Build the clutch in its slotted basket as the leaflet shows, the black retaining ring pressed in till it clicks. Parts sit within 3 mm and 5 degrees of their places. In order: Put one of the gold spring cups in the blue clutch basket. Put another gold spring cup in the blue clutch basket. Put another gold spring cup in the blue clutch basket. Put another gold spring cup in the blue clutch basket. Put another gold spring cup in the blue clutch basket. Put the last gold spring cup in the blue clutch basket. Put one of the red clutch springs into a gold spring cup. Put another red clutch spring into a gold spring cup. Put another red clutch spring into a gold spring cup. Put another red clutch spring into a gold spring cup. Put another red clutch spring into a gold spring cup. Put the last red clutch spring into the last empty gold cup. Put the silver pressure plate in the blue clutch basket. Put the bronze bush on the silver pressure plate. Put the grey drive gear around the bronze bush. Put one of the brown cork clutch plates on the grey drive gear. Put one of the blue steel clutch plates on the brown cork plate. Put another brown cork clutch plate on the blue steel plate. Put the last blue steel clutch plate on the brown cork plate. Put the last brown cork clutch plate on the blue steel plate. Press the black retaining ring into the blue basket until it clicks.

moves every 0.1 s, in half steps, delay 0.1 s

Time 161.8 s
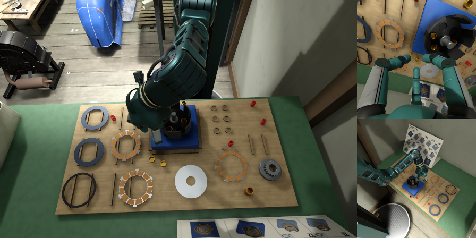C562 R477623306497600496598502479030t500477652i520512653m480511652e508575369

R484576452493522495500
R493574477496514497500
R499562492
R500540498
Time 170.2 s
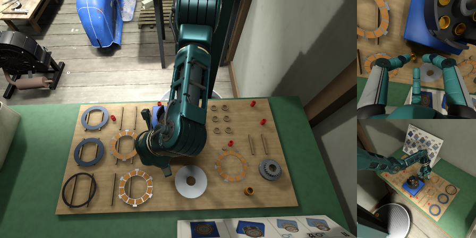C562 R484639294506600507598495481030t500476653i520512652m480511652e507564350

hold
hold
hold
R502514500t500502499i499499499
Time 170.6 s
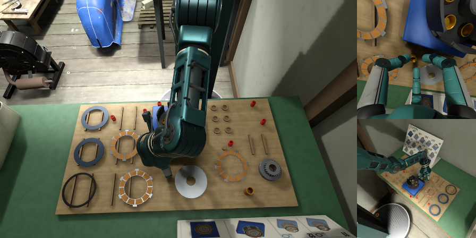C562 R484642294506600507598496481030t500476653i520512652m480511652e506563349

R502528500t500508497i492495496m507496497
R502532500t500502500i499499500m501500501
R500526498t500505498i493496497m507496497
R500514500t500497501i503502502m498501502
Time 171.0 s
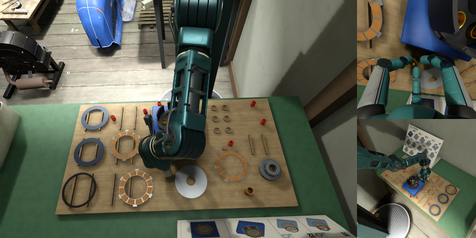C562 R484647294506600507598496481021t500481651i516509650m484510651e506561346

Rm498501501
hold
Rt500499501
Rt500504500m503499500
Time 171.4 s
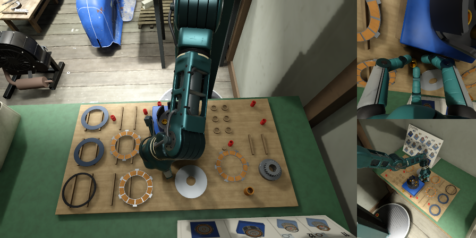C562 R484649294506600507598496481026t500478652i518511652m482511652e506559345

Rt500504500
hold
hold
Rt500502500m502499500
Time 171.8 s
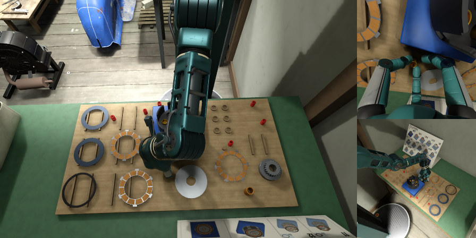C562 R484649294506600507598496481023t500481652i519511652m484509652e506560345

Rm503498500
Rt500503500
Rm504498499
hold
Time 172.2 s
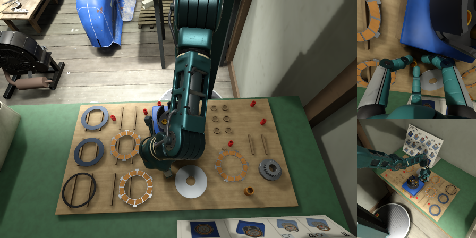C562 R484649294506600507598496481021t500482653i519511652m484509653e506560345

Rt500502499m504498498
hold
hold
R498478500
R498452500
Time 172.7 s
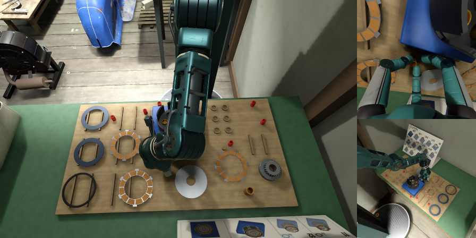C562 R484648294506600507598496481021t500482653i519511652m485509653e506560345

R502428504500498500500
R507414511500496500500
R517408528500490500500
R529414543502486500500
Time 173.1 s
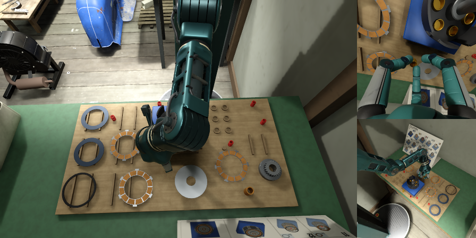C562 R485633295505600506598496483021t500482653i519511652m485509653e507566352

R542434561502482500500
R549454577502482500500
R545468589502482500500
R536474594502484500500
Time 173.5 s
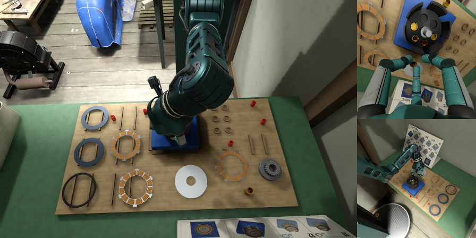C562 R494620308504600507600496495021t500482653i519511652m485509653e511574366

R518478599502490500500
R502488597500494500500
R494522571
R493554543
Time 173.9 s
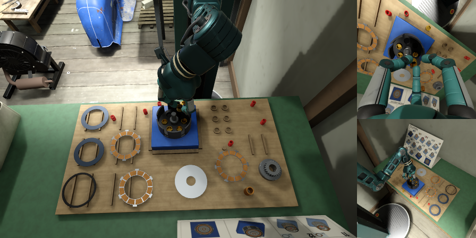C562 R497617328504600507600496502021t500482653i519511652m485509653e513580385

R496560517
R498548504
R500526498
hold
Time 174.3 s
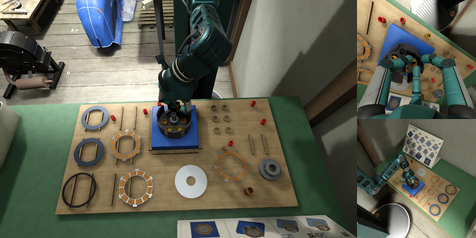C562 R496627332504600507600496502021t500482653i519511652m485509653e513581393

hold
hold
hold
R500510498
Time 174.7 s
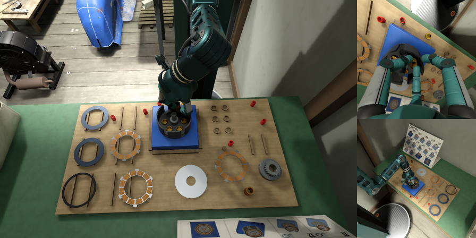C562 R496628332504600507600496502021t500482653i519511652m485509653e513581393

R500522498
R500526500
R500524500
R500520500
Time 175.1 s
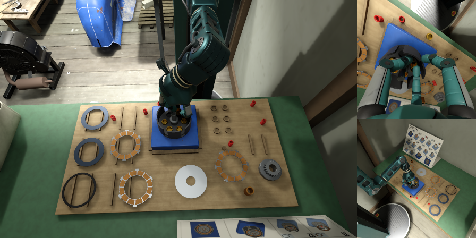C562 R496632332504600508600496502021t500482653i519511652m485509653e513581393

R500514500
R500508500
hold
hold
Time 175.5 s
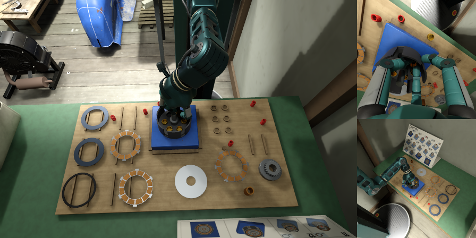C562 R496635331504600507600496502021t500482653i519511652m485509653e513581393

hold
Rt500500499m499500500
R500498500t500500501m501500500
Rt500499500i501501500m499500500
Rt500498500i502501500m499501500
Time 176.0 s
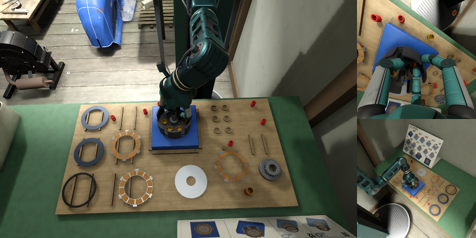C562 R496635331504600507600496502023t500481654i519511652m484509653e513581393

Rt500498499i503502500m498501500
Rt500497500i503502500m497502500
Rt500496500i502501500m496502500
Ri500500501
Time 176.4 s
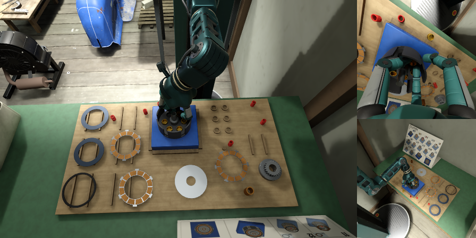C562 R496635331504600507600496502028t500478653i522512652m482510653e513581393

Rt500499499i498499500
hold
Rm499500500
hold
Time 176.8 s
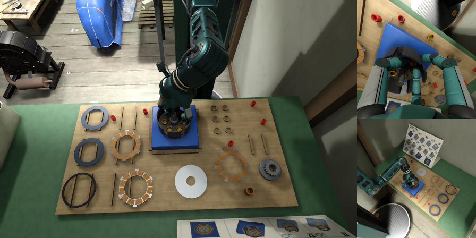C562 R496635331504600507600496502030t500477652i521512652m480511653e513581393

R500496500
R500494500m499501499
R500486500500496500500
R500476500500486500500
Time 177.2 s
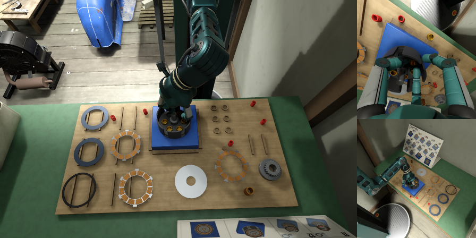C562 R496634331504600507600496502030t500477652i520512652m480512652e513581393

R502468500498478500500
R502466502498470500500
R505468505498466500500m501500501
R509472507498466500500
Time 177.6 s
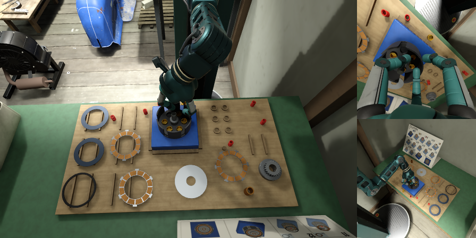C562 R497627332502600507598496520030t500477652i520512652m479512652e513581395

R513474508496466500500
R516478512496466500500
R518482518498466500500
R523486521498466500500
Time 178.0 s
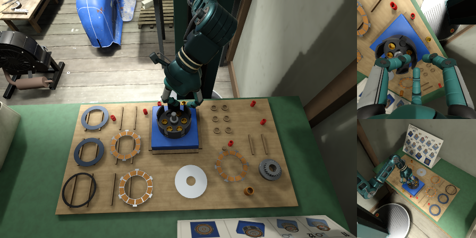C562 R499622334500600505590498543030t500477652i520512652m480512653e513581401

R525492521498470500500
R525502521498480498500
R518506516500490498500
R509504507
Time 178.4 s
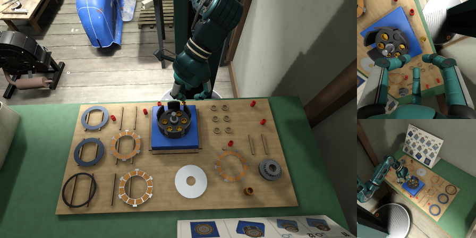C562 R504621338500600504581498559030t500477652i520512652m480512653e513581409

hold
hold
B499500499
B492500489
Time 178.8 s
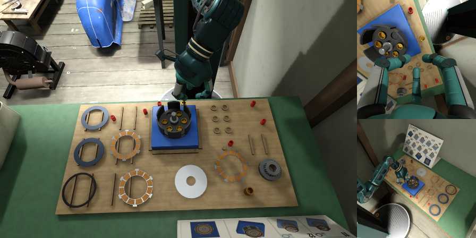C562 R505621338500600504580498559030t500477652i520512652m480512653e513581410

B480500475
R499498504 B472501468
B475500477
R502496508 B486500492
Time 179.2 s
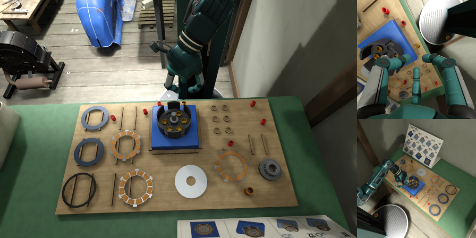C562 R499622347500600504585498552030t500477652i520512652m480512653e513581417

hold
hold
hold
hold
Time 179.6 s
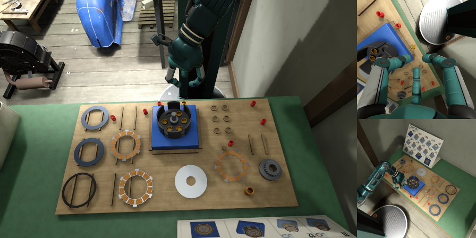C562 R500621349500600504585498553030t500477652i520512652m480512653e514581421

hold
hold
hold
hold
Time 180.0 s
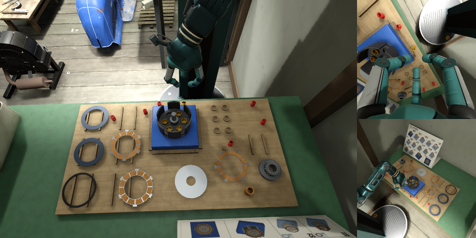C562 R500621350500600504585498552030t500477652i520512652m480512653e514581420

hold
R499530496t500502500i497498499m504498499
R500558500500498500500t500510496i487493494m513492493
R501578504500496500500t500503499i496498498m505497498
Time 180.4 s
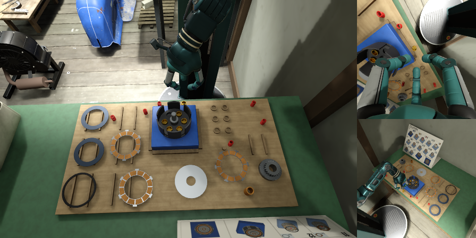C562 R500625349500600504585498552027t500478652i519511652m482511652e514581421

R500580500500496500500t500499501i502501501m497502501
R500570498500496500500
R499552496
R500528498i502501501m498501501
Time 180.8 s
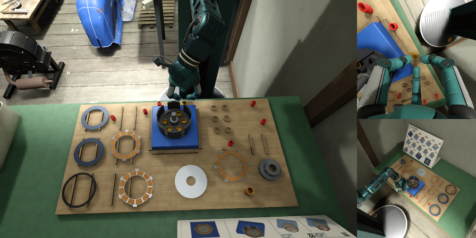C562 R500640349500600505584497555025t500479652i518510652m482510652e514581422

hold
hold
hold
R500492500500506500500
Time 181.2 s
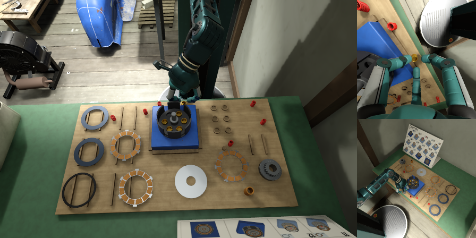C562 R500643349500600504584498555026t500479652i519511652m481511652e514581422

R500486498500510500500
R502496498500510500500
R502508500500508500500
R500510502
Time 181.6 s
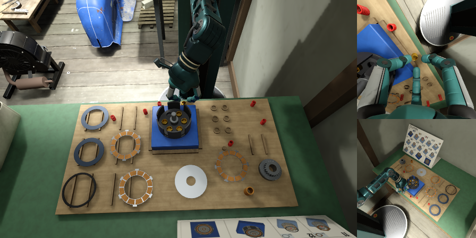C562 R500642349500600504587498550026t500479652i519511652m481511652e514581421

hold
hold
hold
R500516500500498500500
R500530502500496500500
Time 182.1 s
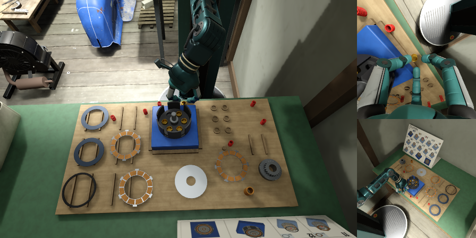C562 R500642349500600504587498549026t500479652i519511652m481511652e514581421

R500532502500496500500
R500524502
R500514500
hold
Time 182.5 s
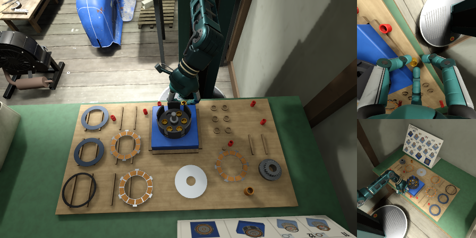C562 R500648350500600504586498551026t500479652i519511652m482511652e514581421

hold
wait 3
Rt500503500m504498500
Rm507496500
Rt500503500m507496500
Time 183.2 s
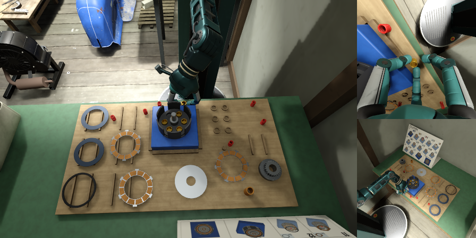C562 R500649349500600504586498551025t500479652i519511652m482510652e514581421

Rm503498500
Rt500503499m501499499
Rt500505499m500500498
Rt500506498m499501497
